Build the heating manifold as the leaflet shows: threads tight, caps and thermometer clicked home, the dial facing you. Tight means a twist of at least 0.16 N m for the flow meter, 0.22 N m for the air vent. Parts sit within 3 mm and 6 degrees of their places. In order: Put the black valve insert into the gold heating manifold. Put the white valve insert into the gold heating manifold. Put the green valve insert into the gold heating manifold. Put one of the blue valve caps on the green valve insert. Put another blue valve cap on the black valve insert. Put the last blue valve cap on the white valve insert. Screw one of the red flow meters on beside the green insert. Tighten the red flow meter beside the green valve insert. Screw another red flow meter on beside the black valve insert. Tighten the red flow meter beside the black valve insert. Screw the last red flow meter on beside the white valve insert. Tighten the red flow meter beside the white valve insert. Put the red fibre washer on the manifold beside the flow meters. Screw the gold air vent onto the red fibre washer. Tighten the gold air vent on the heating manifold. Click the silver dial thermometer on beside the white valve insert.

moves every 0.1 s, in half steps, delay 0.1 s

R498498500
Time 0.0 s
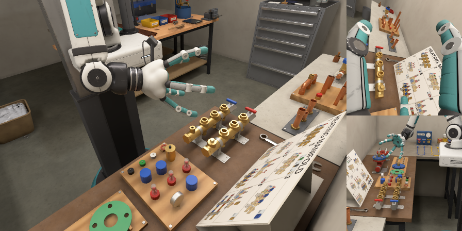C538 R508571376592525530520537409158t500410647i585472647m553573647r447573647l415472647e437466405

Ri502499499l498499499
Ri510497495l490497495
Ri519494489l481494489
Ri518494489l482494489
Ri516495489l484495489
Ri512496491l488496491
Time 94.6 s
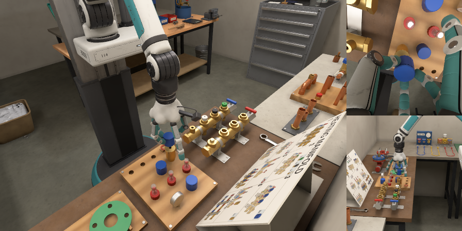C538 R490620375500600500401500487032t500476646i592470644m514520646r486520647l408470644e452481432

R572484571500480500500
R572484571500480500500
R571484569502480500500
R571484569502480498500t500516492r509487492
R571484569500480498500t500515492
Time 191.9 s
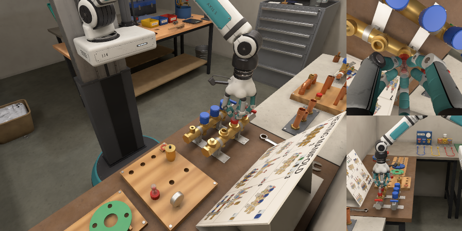C538 R550618401500600500592500540025t500479646i519494646m512517646r488517646l480494646e480496445

R498498500500396500500
R496498501500396500500
R496498501500394498500
R498498500500394498500
R498498500500396500500
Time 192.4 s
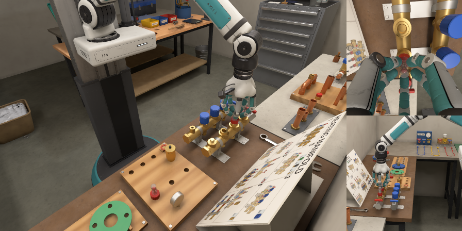C538 R551618401500600500516500599025t500479646i519494646m512517646r488517646l480494646e480496445

R496498501500396500500
R496498501500400500500t500502500i498500500m499499500r501499500l501500500
R498496500500418500500t500504500i496501500m498497500r502497500l504501500
R498496500500442500500t500504500i495501500
R498498500500470498500t500505500i496501500m497497500r503496500l504501500
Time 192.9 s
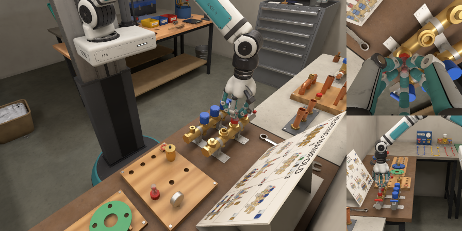C538 R551618401500600500435500576021t500482646i517494647m511515646r489515646l482494646e480496445

Rt500501500i499500500m499500500r500499500l501500500
Rt500504498i494502497m497495497r503495497l506502497
R496498501500500500500t500507496i489504493m494491494r506491494l511504494
R496498501500504500500r506492495l509503495
R496496501500524500500t500509495i486505492m492489493r508490493l512504493
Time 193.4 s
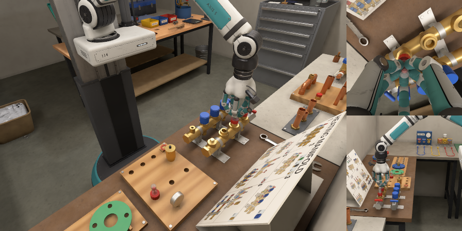C538 R551619401500600500429500571012t500486645i513495645m508512645r492511645l487496645e480496445

R496496501500548500500t500511494i483506490m491487491r510487491l514505491
R498496500500574500500t500512492i482507488m490486489r510486489l516505489
R498496500500594500500t500512493l516505490
R496496501500600500500t500512492i481507487m489485488r511485488l517505489
R496496501500602500500t500514491i479508484m487483486r512483486l519506486
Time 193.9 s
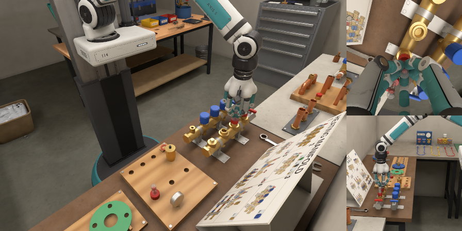C538 R551619401500600500484500599010t500487645i513495645m508511645r492510645l488496644e480496445

R496496501500604500500t500516490i476509482m486481484r514481484l522506484
R496496501500604500500t500517489i475510481m485481483r514480483l523506483
R498496500500602500500
R498494500500602500500
R498494500500602500500
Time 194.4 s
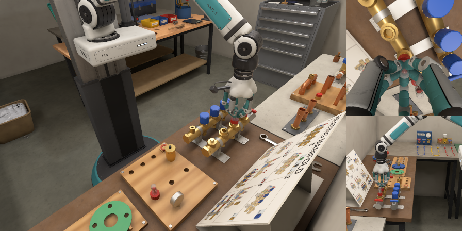C538 R551619401500600500572500569010t500487645i512495645m508511644r492510645l488496644e480496445

R498496500500602498500
R498496500500604498500
R498494500500604500500
R498494500502602500500
R498496500500602498500
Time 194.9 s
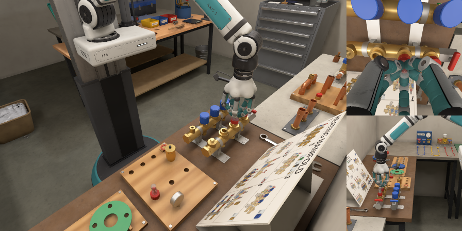C538 R550619401500600500598500479010t500487645i512495645m508511644r492510644l488496644e480496445

R498494500500602498500
R498494500500602500500
R498496500500604500500
R498494500500604500500
R498494500500602498500
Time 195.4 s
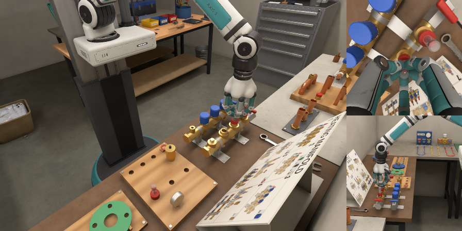C538 R550619401500600500538500407010t500487645i512495645m508511644r492510645l488496644e480496445

R498496500500598498500t500512493i482508488m490486489r511486489l517504489
R498494500500580498500t500504498i495503497m497496497r503495497l505501497
R498494500500554500500t500499500i500501500m499501500r499499500l500499500
R498496500500516500500i501501500r498499500l500498500
R498496500500482500500m499502500r498499500l500497500
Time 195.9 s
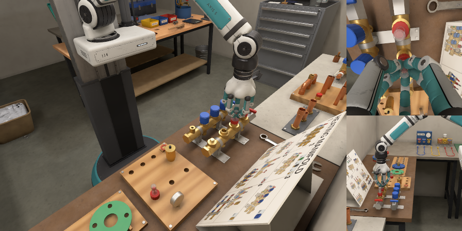C538 R551619401500600500469500405013t500485646i513493646m510511645r493513645l486498645e480496445

R496498501500460500500t500500499i501501499r498499499
R496498501500450500500t500497499i503500499m501503499r497501499l499497499
R496498501500456500500t500491500i509498500m504507501r494506500l493496500
R496498501500470500500t500489501i511497501m506508502r493509501l489496501
R498502500500484500500l492498502
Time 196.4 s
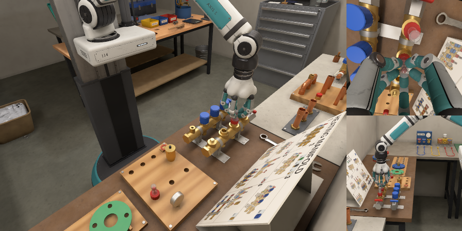C538 R551619401500600500505500400024t500479645i518493645m511516645r488515645l482493645e480496445

R498506500t500497501m503504501r498504501l495499501
R496512501
R496516501m501501500
R496518501
R498518500
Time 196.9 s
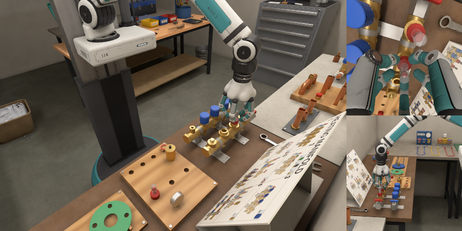C538 R550622401500600500509500400036t500474646i525491646m515521646r485521646l475492646e481498444

R498516500
R498512500t500502500i499501500m499499500r501499500l501500500
R496506501t500504500i496502500m497496500r502497500l504501500
R496502501t500504500
Rt500504500i496501500m497496500r502497500l504502500
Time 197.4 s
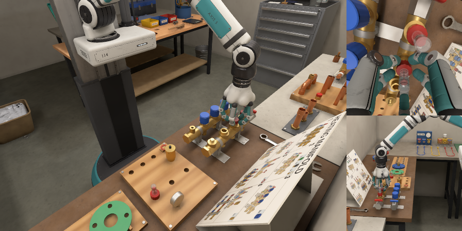C538 R551626401500600500509500400031t500477646i523492646m514519647r486520646l477492646e482500444

Rt500504500i496501500m498497500r502497500l504502500
Rt500501500i499500500m499498499r501499500l501500500
Rt500508496i489504494m492489493r507490494l511504494
R498498500500502500500t500515491i479507487m486481486r513482487l521507487
R498498500500514500500t500517489i478507485m485479484r514481485l522507485
R498496500500526498500l522507486
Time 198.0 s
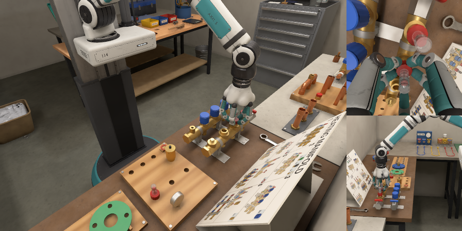C538 R551626401500600500508500400024t500480646i519494645m512516646r488516646l481494645e482500444

R498496500500532498500i479508486m484480484r513481485
R498496500500532500500m483481484r512480486l522505486
R498494500500532500500i479510486m482481484l522504487
R498494500500532500500
R498496500502532500500
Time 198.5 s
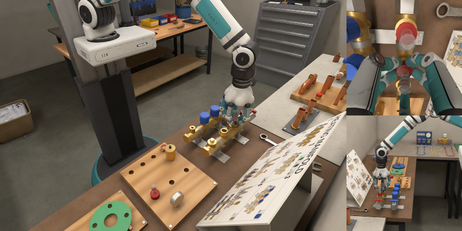C538 R550626401500600500481500402024t500480645i518492645m514515646r490517645l481495645e482500444

R498494500500532500500
R498494500500532500500i480512486m481482484r510479487l522502487
R498494500500530498500
R498494500500518498500i480514486m480483484r508478487l522500487
R498496500500508500500l523498487
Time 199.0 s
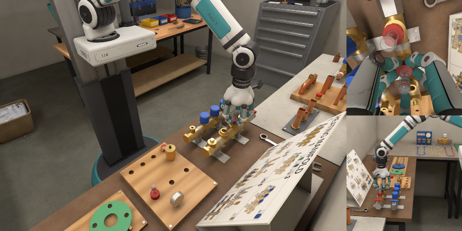C538 R550626401500600500455500411024t500480645i518491645m514514646r491518645l481497645e482500444

hold
Ri481516486m478484484r506477486l524496487
Rt500512494i486511491m485487489r506484491l517499491
Rt500503499i496504498m495496498r501495498l505499498
Rt500499500i501500500m500501500r500501500l499500500
hold
Rt500499499m500501499r500500499
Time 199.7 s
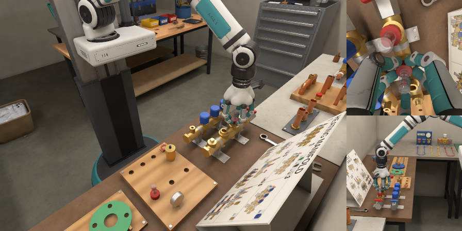C538 R551626401500600500452500412026t500479646i518490645m515515646r491519646l479497645e482500444

Ri501500499r499500499l500499499
Rt500498500i502500500m501501500r499501500l499498500
Ri502500500m501501500r499501500l499498500
Rt500499500l499499500
Rm501502500r499500500
Rt500499501i502501501m500503501r497500501l499498501
Rt500498501i503501501m499504501r496500501l498497501
Rt500498501i503501501
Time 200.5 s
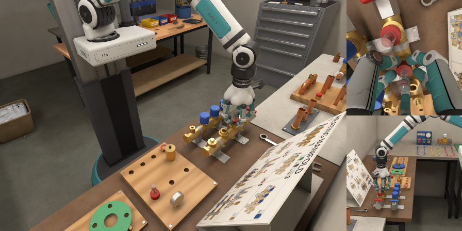C538 R551626401500600500452500412032t500476646i522490646m516519646r488521646l477495646e482500444

R498494500t500498501i502501501r498501501
R498482500
R496464501t500502500i499501500m498499500r500498500l501500500
R496442501t500504500i496502500m497497500r502496500l504501501
R496424499500498498500t500504500
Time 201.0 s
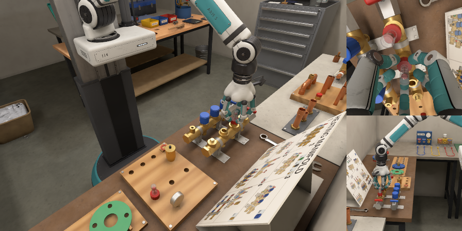C538 R550621401500600500452500412034t500475647i524492647m515520647r485520647l476493646e481498444

R489414496494496491500t500503498i496502498m498496498r502497498l504501498
R480416490488494482500t500509496i488504494m493490494r507490494l511503494
R465434477483492477500t500500501i500500501m500500501r500500501l501500500
R449458461479490476500t500498502i503499502m502502502r498502502l498499502
R437488452477490478500r497504503
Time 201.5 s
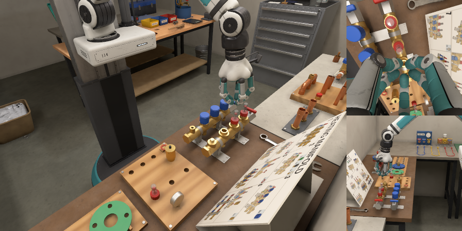C538 R546601397515598490456497410020t500481646i517494645m510514645r490514645l483495645e469481449

R430510447475490479500m501502501
R428522447474490481500
R428524447470490484500
R430526447468492484500
R430528447469492486500
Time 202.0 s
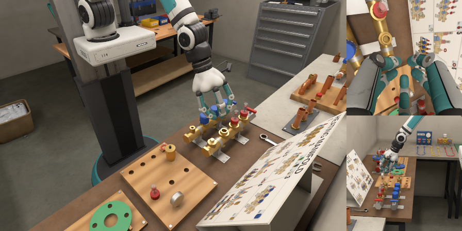C538 R528605382534589469464482409026t500479647i521493646m512517647r488517647l480494646e457473448

R430526449469492490500
R430524447473494495500
R431524443486496509500
R435524444501494522500
R448518456507494523500
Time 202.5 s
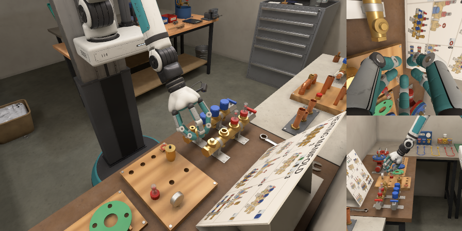C538 R510612367538580454469464412026t500479647i521493646m512517647r488517647l480494646e453476439

R461512467508496519500
R464510473510498516500
R461512469511498514500
R451516459514494518500
R440522447519492523500
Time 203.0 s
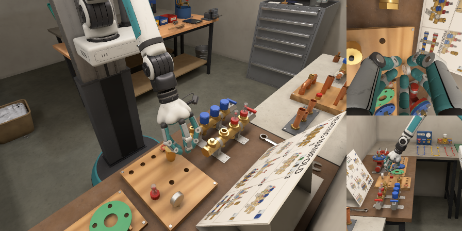C538 R499617357525590463479468408026t500479647i521493646m512517647r488517647l480494646e450479433

R435524442523490524500
R433524442525490523500
R436522446525490521500
R441520451526488519500
R455516462526490515500
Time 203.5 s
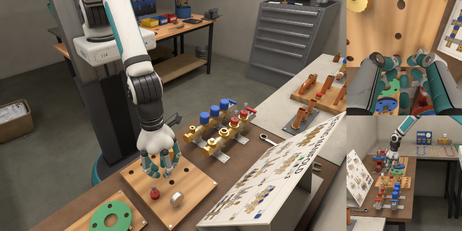C538 R482624342507599486494487401026t500479647i521493646m512517647r488517647l480494646e446490420

R468512474523494512500
R483504487513496505500
hold
hold
hold
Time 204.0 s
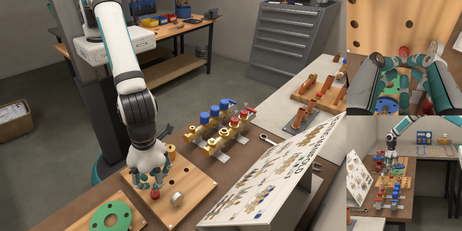C538 R476627338501600500499500400026t500479647i521493646m512517647r488517647l480494646e445501412

hold
hold
R500500502
hold
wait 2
R498512502500500502500
